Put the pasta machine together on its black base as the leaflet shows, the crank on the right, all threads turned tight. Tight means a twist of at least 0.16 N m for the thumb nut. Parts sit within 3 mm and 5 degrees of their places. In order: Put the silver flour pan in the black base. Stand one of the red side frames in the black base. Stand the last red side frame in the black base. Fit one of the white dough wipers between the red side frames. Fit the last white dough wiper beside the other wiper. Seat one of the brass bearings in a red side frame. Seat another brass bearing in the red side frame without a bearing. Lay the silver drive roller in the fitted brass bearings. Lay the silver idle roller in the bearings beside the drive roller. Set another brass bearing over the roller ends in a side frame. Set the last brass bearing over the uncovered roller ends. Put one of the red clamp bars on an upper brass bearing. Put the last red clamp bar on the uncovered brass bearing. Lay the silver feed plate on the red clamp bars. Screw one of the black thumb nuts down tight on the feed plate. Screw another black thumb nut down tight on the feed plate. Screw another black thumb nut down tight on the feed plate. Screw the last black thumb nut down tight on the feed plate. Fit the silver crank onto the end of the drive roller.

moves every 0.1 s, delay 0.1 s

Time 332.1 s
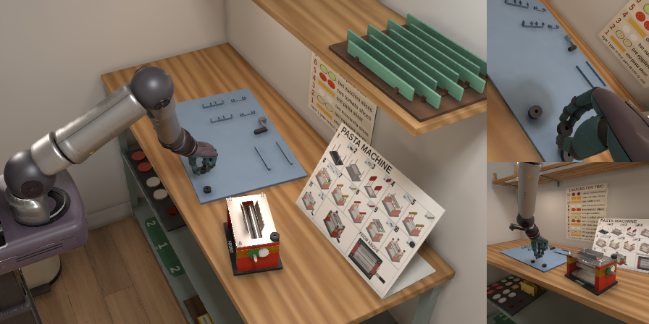C540 R466797601500600500570500572018t515530625i524562625m506562626r490543556l478542551e448673528

R518455458500440501500t501515495i499493498m500492497
R519460456499437501500t501517495m500491497e498490455
R520466454499436501500t501517494i498492497m500490496e503502467
R520472455500436501500e510513478
R520478455500436501500
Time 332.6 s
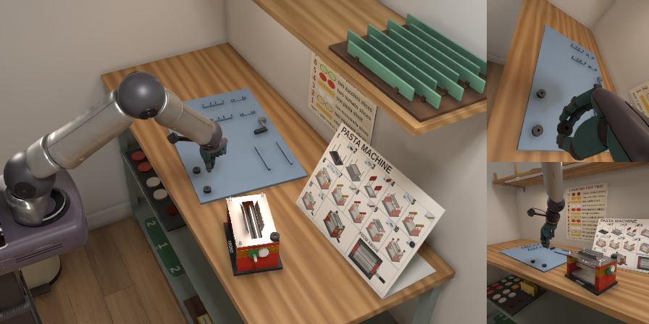C540 R474780585500600500494500600017t515530624i524562625m506562626r490543556l478542551e446665507

R520484456500436501500
R520490456499436501500
R520495457499437501500
R519498458499437501500
R518501460499440501500
